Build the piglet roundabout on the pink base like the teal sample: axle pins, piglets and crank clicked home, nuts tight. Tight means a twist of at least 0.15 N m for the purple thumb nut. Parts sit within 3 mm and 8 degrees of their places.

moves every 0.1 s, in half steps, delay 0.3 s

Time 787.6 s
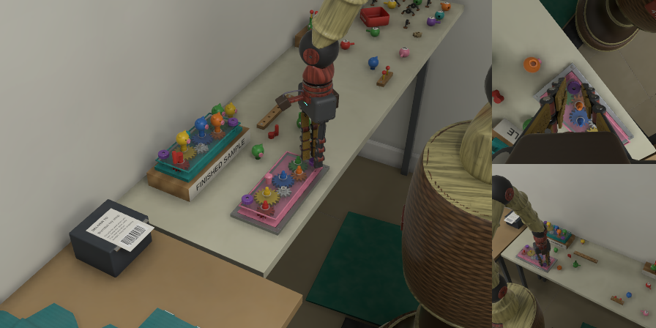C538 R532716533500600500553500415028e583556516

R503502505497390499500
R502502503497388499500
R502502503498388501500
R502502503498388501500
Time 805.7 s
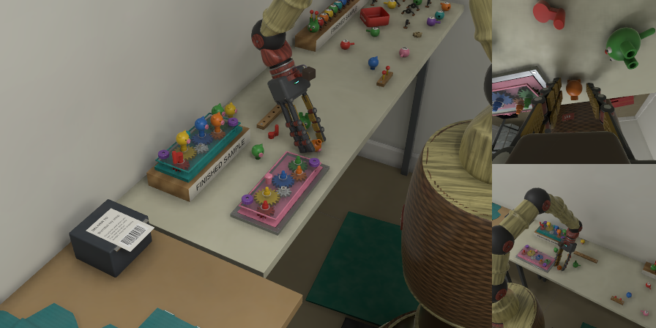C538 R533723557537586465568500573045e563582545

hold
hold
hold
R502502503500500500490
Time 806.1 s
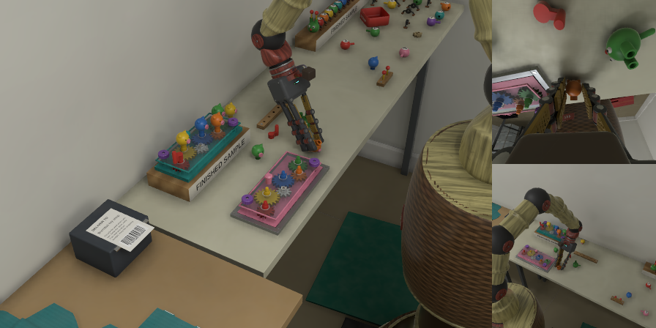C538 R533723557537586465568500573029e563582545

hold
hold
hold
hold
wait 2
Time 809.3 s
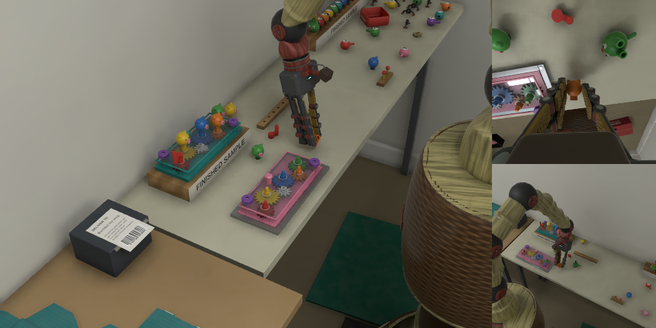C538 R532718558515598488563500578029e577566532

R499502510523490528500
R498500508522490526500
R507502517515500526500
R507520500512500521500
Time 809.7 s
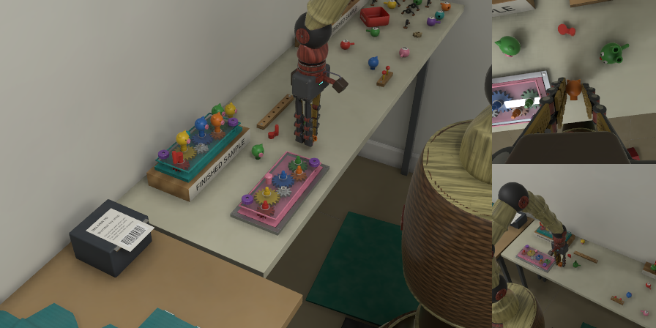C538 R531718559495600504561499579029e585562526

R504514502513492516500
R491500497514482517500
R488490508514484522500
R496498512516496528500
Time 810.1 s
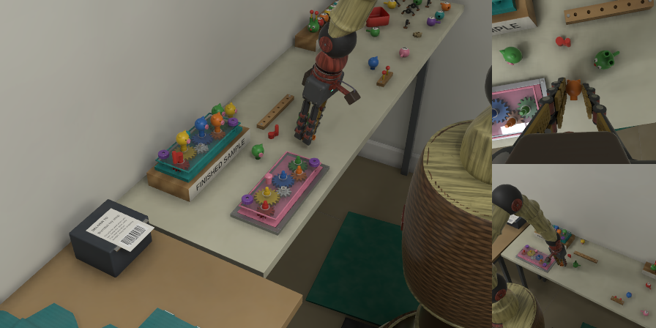C538 R532720560480596518563498578029e588561523

R501496519517508537500
R497498521520508542500
R489500524525504546500e513546470
R495510518529502543500
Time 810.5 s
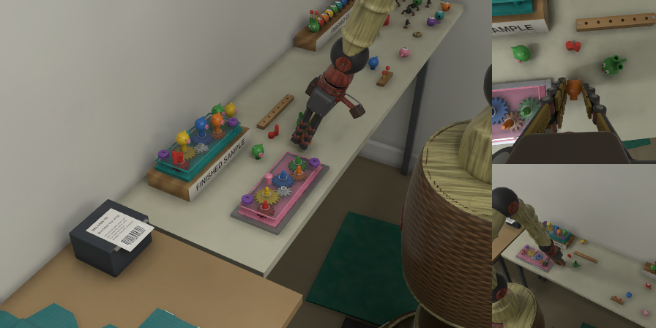C538 R530721558469591525558497581029e598566515

R495500539537504541500
R520518537533502528500
R507504510517496515500
hold
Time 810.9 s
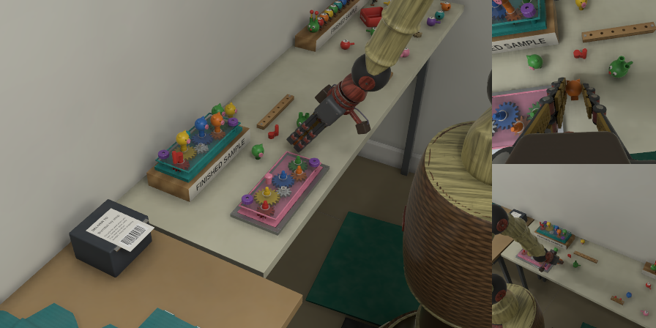C538 R527720559447576538562503579028e602575512

hold
R504506509508500509500e462512497
R504510507514502514500e447524504
R508514504511502512500e446526502
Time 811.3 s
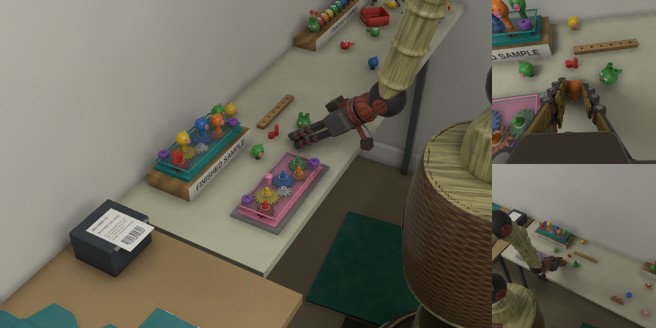C538 R528721560440566545561501579028e602578513

R506510506e456516495
R504506507501500502500e467506490
Re471504486
hold
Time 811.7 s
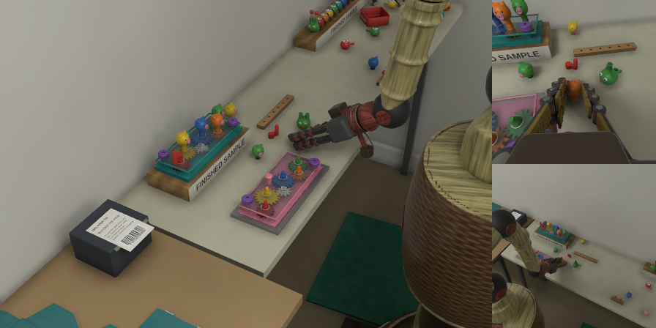C538 R528722560436558550562500579028e596582516

hold
hold
R504502507500500500510
R504502507500500500508
hold
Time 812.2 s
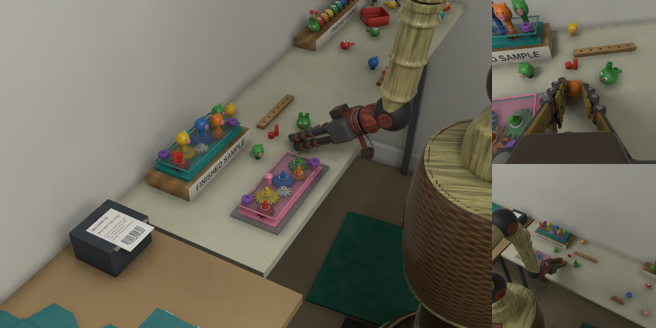C538 R528722560436558550562500579028e596582517

hold
hold
hold
hold
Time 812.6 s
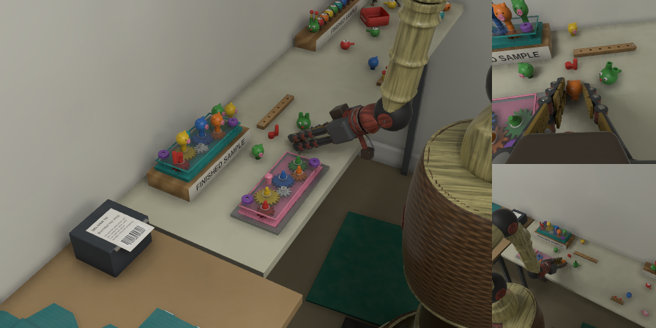C538 R528722560436558550562500579037e596582516

hold
hold
hold
hold
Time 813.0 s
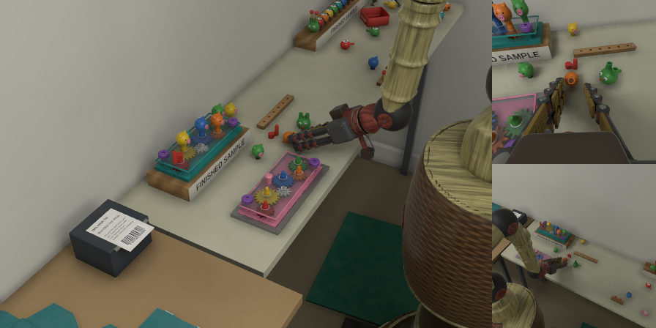C538 R528722560436558550562500579036e596582516

hold
hold
hold
hold
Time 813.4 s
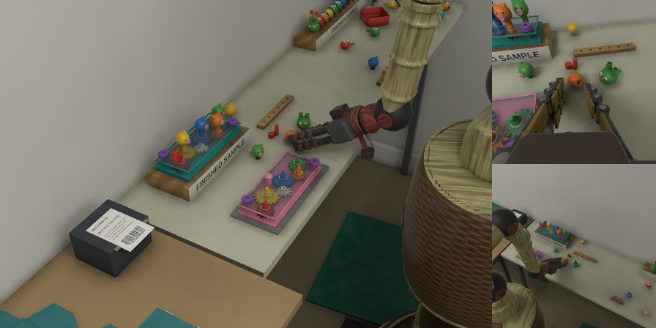C538 R528722560436558550562500579036e596582516

hold
hold
hold
R502504506
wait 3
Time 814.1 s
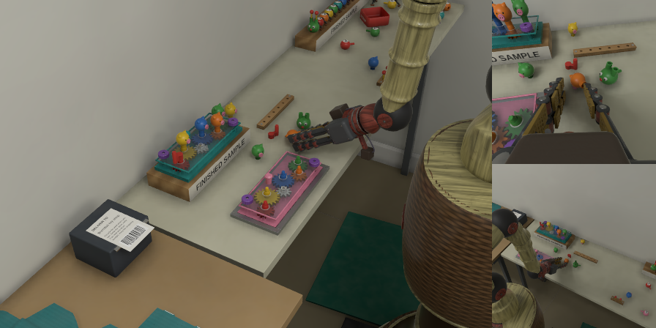C538 R528722560436558550562500579036e596582516

hold
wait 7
R503502508497500495500
R503500508490500485500
R503496508482500476500
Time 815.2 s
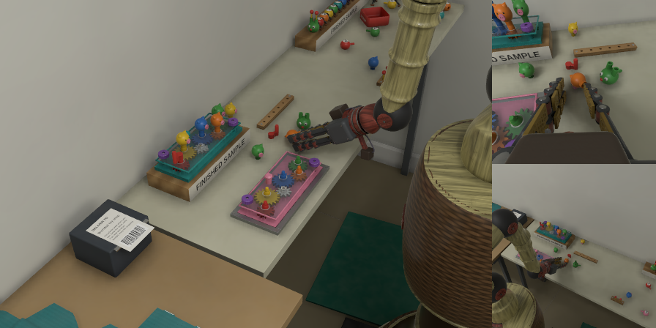C538 R528722560436558550562500579036e596582516

R502496506478498474500
R500494507477498472500
R499496510478500471500
R498496508478498471500
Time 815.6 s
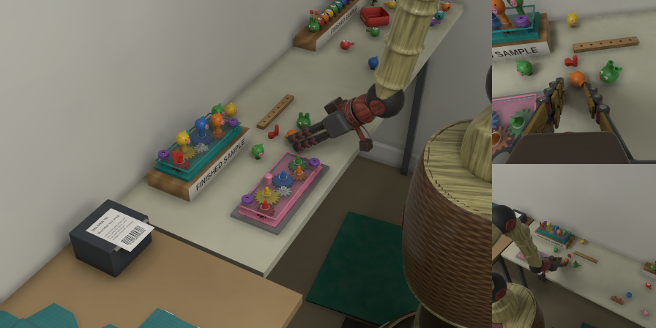C538 R528722560445571543561500579037e597574516

R496498505478492471500
R496496508480484470500
R497500507480478470500
R507508510479484476500
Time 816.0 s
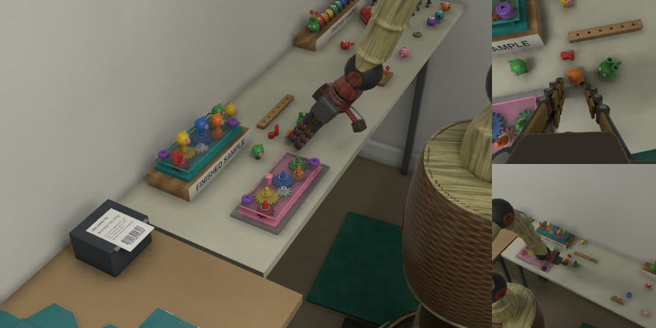C538 R527721561463587532565500576037e597569515

R551546497475500476500
R541540490480500480500
R559554473483504478500e385486550
R562562471486504476500
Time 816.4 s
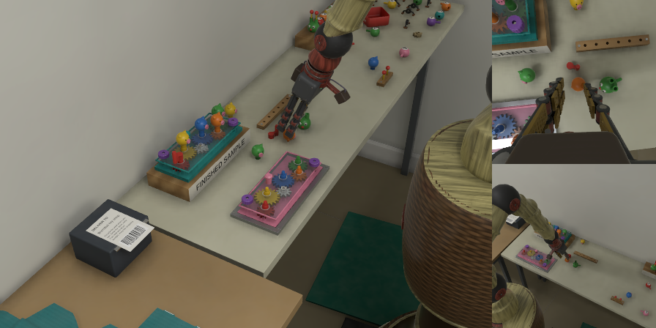C538 R519712567473594522558498581037e585557525

R567564477486498476500
R526520521489492483500
R510510515481498482500
R503504501476500478500
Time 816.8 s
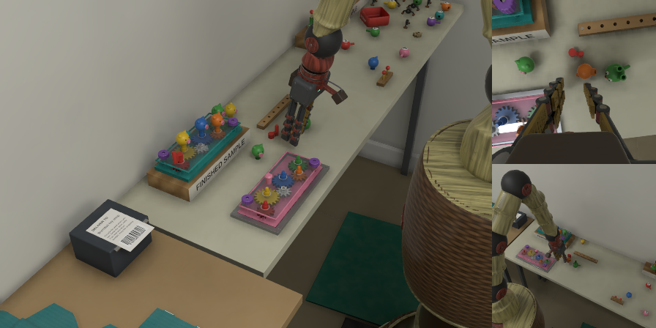C538 R526719562487598514561497579037e572555534

R500502500475496473500
R499504503476500471500
R499506506477500469500
R499506506477500469500
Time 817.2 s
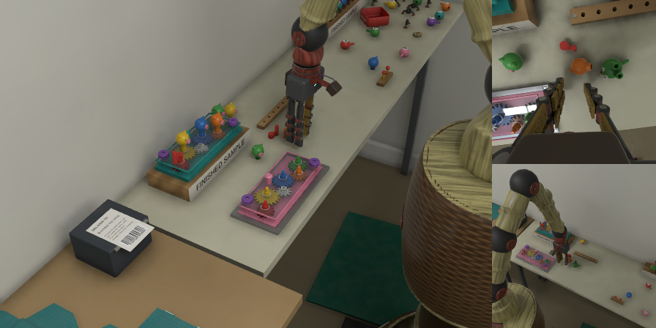C538 R526720562500600500561500579037e569558538

R501506504477500472500
R501504504477500472500
R499506503477500472500
R499508503481500474500
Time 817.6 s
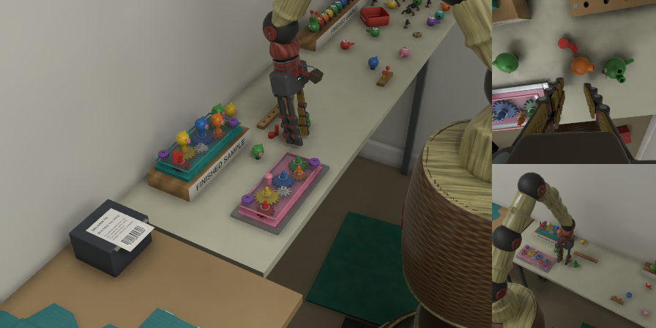C538 R525721563521596484561500579037e562567544

R501506502487500484500
hold
hold
hold
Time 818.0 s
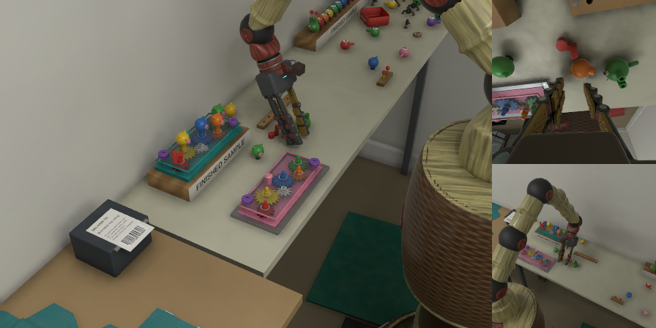C538 R525721563537588471561500579037e555577549

R501482502500500500500
R499462503500504500500
R493454507505526504500
R487464509509550511500
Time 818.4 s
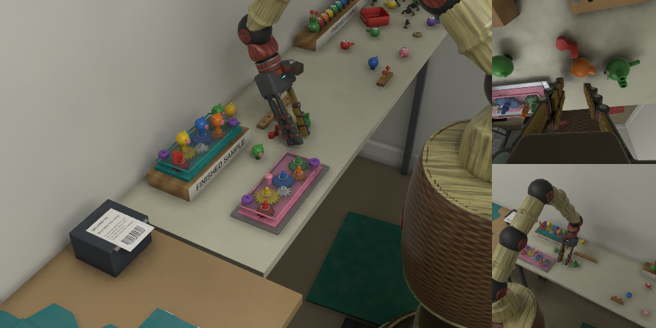C538 R525720563537588471561500579037e555576549

R480476513513568513500
R478486514517576511491
R476494514517580508500
R474498512519580507500
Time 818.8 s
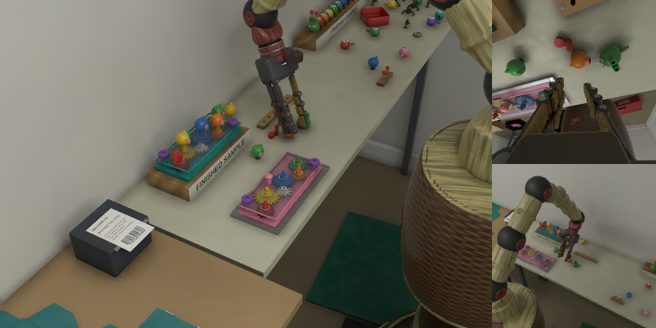C538 R522712564523592468582500558037e563568548

R476500514522580504500
R477502515523580502500
R478504514522580497500
R478508514520580494500
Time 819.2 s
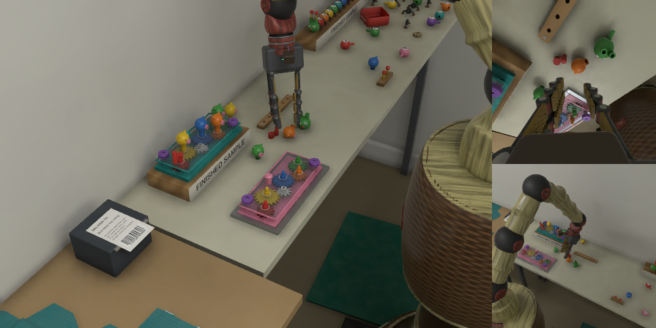C538 R516711567502597474600500504034e569562546

R478508517521580491500
R479512516518578488500
R483518514517570489500
R488522511512558489500
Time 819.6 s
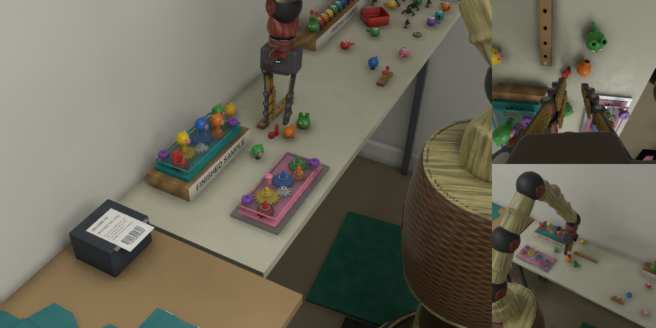C538 R512712570495599490586499449028e569560541

R494516506506534494500
R499506506502514499500
hold
hold
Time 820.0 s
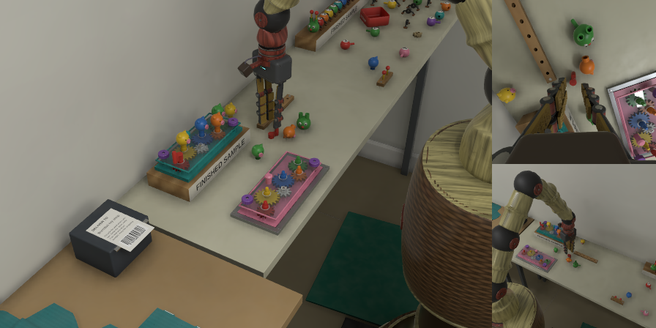C538 R508715571500600500559500420028e564562540

hold
hold
R503522501499496498500
R503540498499492498500
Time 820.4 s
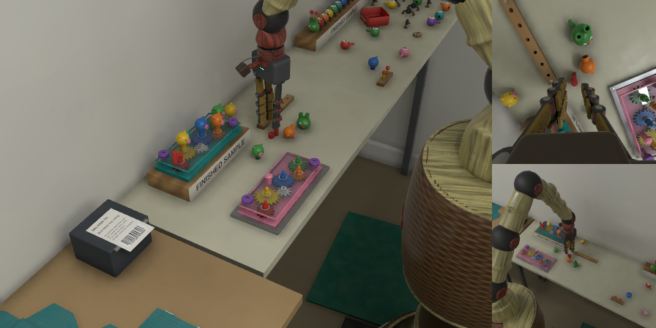C538 R508715571500600500558500419028e565562539

R503552498
R503544501
R504528502
hold
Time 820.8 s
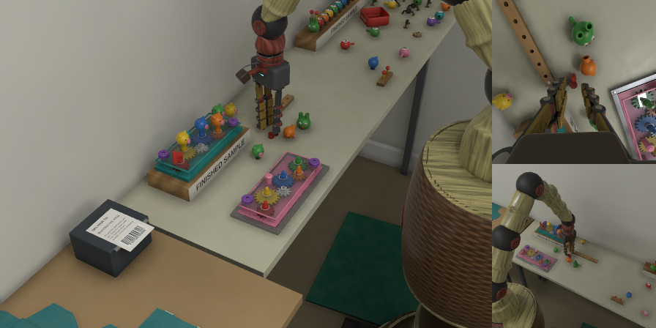C538 R508721571501600500561499421028e561566541

hold
R503500501500500500481
hold
hold
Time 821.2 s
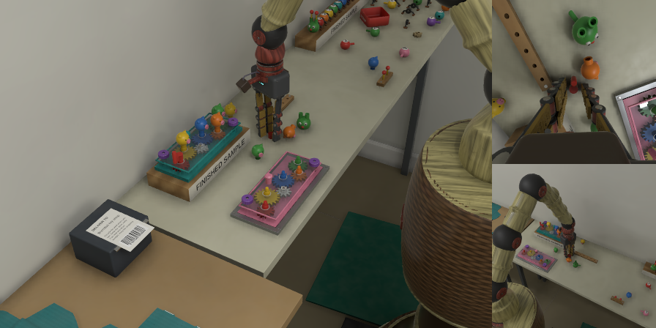C538 R508724571501600500561500421028e560568542

hold
hold
hold
hold
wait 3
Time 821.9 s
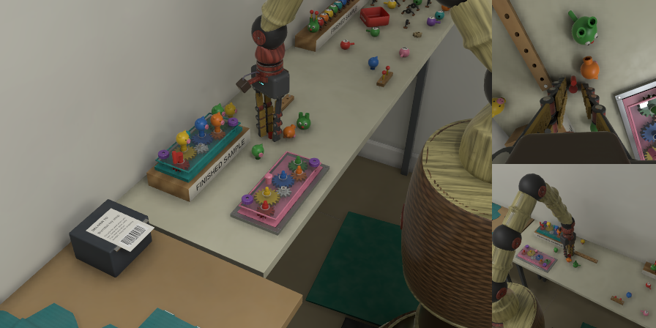C538 R508724571501600500561500421028e560568542

hold
hold
hold
hold
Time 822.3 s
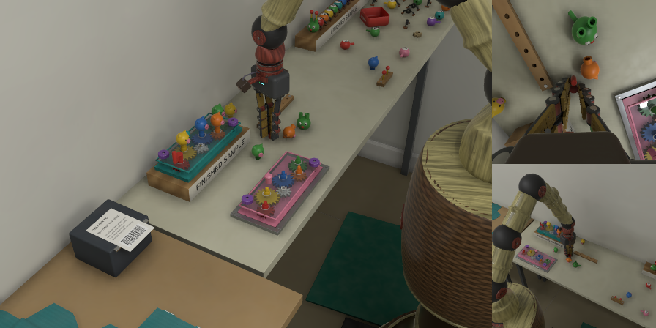C538 R508724571501600500561500421014e560568542

R502498503
R503492501498496501500
R501472490498482501500
R501454476498464501500
R498450461500444500500
R500458450498428501500
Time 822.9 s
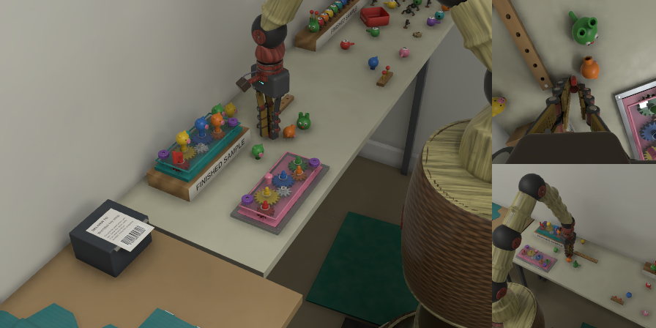C538 R508723571501600500563500422014e561566541

R497470445497420499500
R497476445497418499500
R497482445497418499500
R498484443498418501500
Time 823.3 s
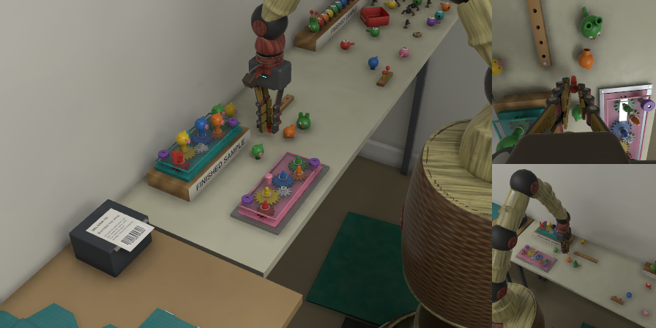C538 R507712560500600501592500461014e565558533

R498488443498418501500
R498488443498418501500
R497490445497418499500
R497492445497418499500
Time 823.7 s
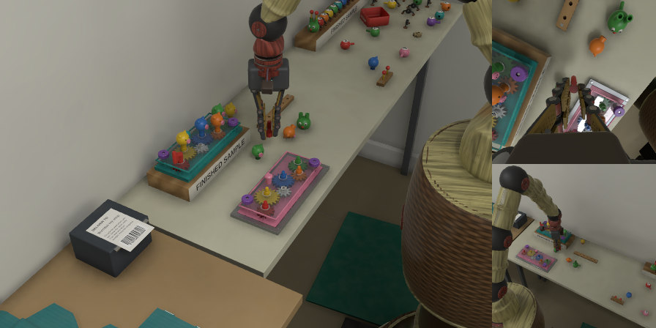C538 R506709550500600501599500511014e566554525

R497494445497418499500
R497494445498418501500
R498496443497418499500
R500498445497416499500
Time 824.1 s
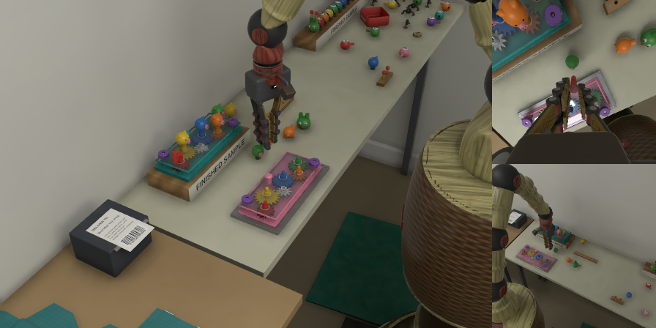C538 R505707537500600501577500564014e567552518

R497498445497416499500
R497498445498418501500
R497500445498418501500
R497502445497418502500
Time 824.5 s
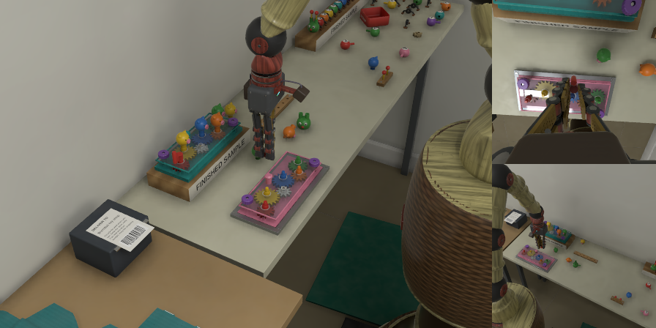C538 R504706525500600501528499596014e568550512

R497504445496418501500
R498506446497418499500
R498510446498418501500
R498516446498420501500
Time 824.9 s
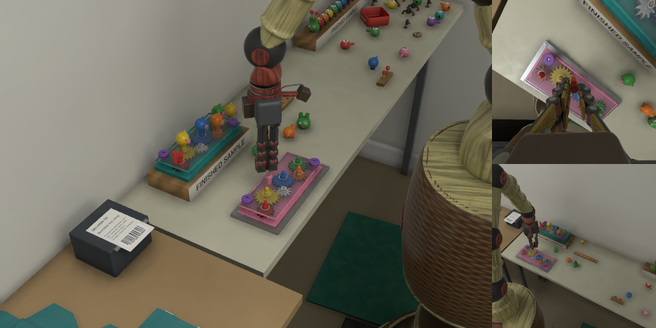C538 R503706513499600500470499595014e567550506

R500522452498432501500
R500526467497448499500
R501522483497472499500
R501514497498490501500
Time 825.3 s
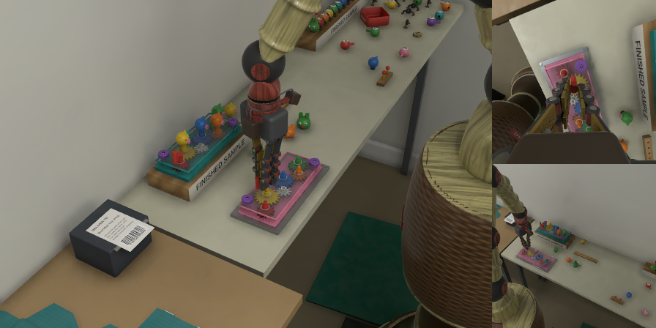C538 R502708501499600500423499564014e565551500

R502508503
hold
hold
hold
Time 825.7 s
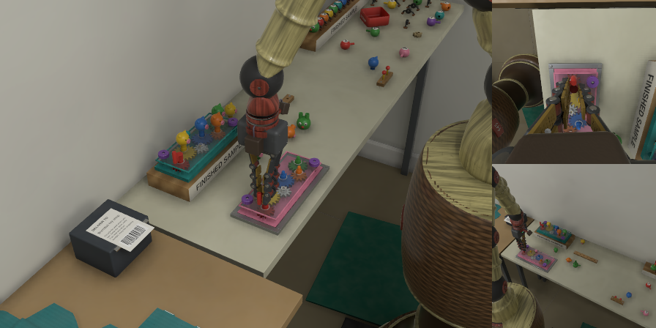C538 R501712498499600499413500549014e563553499

R504504502
R507506500
R507508500
R503508501
R502510503
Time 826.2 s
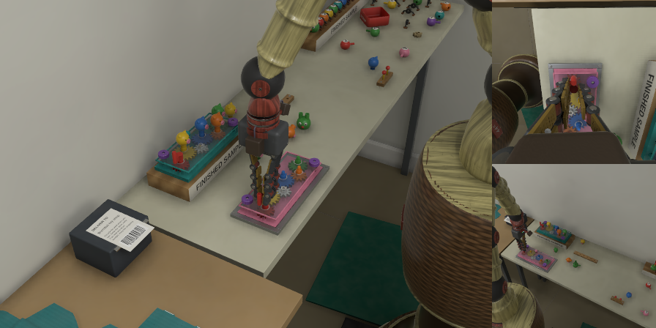C538 R502712498499600499413500550014e562553499

R502510503
hold
hold
hold
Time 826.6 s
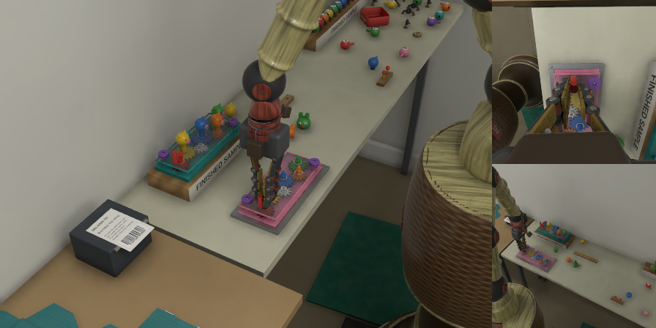C538 R502714497499600499413500550014e561554499

hold
R504508502
R504516502
R503520501
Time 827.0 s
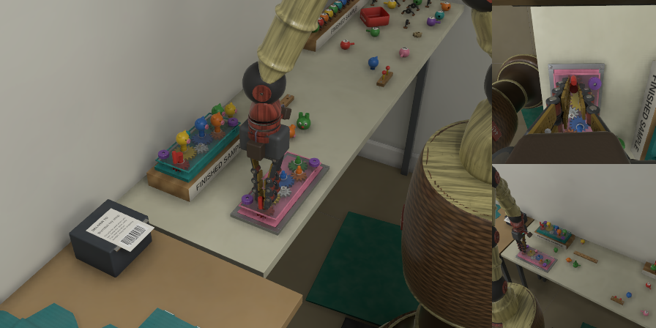C538 R502714497499600499413499550014e561554499

R502520503
R502518503
hold
hold
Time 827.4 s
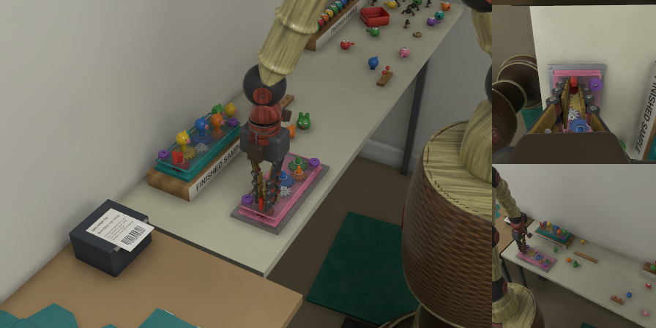C538 R502716497499600500413499550014e560555499

R502516503
R502520503
hold
hold
hold
